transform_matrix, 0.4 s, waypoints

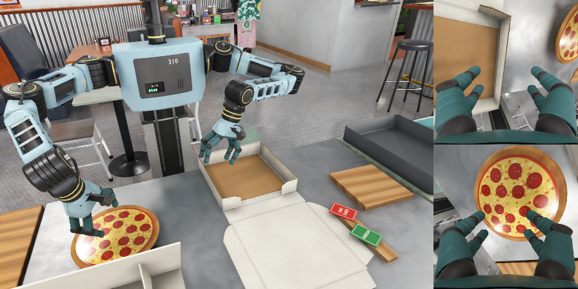R 517 -266 115, -30 22 -93, 78 -51 -37, 65, tips 18 -41 131, 19 40 131, -19 41 131, -19 -40 131. L 390 97 131, 5 -38 -92, 12 -91 38, 81, tips 19 49 131, 19 -48 131, -19 -48 131, -19 48 131. Base. Camera 1127 -134 622, -83 26 -50, 33 94 -5
right matrix: 0.550 0.778 -0.304 0.517 0.835 -0.505 0.217 -0.266 0.015 -0.373 -0.928 0.115; gripper: 0.065; thumb: 0.018 -0.041 0.131; index: 0.019 0.040 0.131; middle: -0.019 0.041 0.131; ring: -0.019 -0.040 0.131
left matrix: 0.991 0.124 0.053 0.390 0.135 -0.915 -0.381 0.097 0.001 0.384 -0.923 0.131; gripper: 0.081; thumb: 0.019 0.049 0.131; index: 0.019 -0.048 0.131; middle: -0.019 -0.048 0.131; ring: -0.019 0.048 0.131
base: 0.000 0.000 0.000

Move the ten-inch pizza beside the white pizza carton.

right matrix: 0.794 0.563 -0.231 0.533 0.608 -0.720 0.334 -0.309 0.022 -0.406 -0.914 0.099; gripper: 0.073; thumb: 0.018 -0.044 0.131; index: 0.019 0.045 0.131; middle: -0.019 0.045 0.131; ring: -0.019 -0.044 0.131
left matrix: 0.979 0.183 0.092 0.424 0.205 -0.890 -0.407 -0.001 0.008 0.417 -0.909 0.115; gripper: 0.079; thumb: 0.019 0.048 0.131; index: 0.019 -0.047 0.131; middle: -0.019 -0.047 0.131; ring: -0.019 0.047 0.131
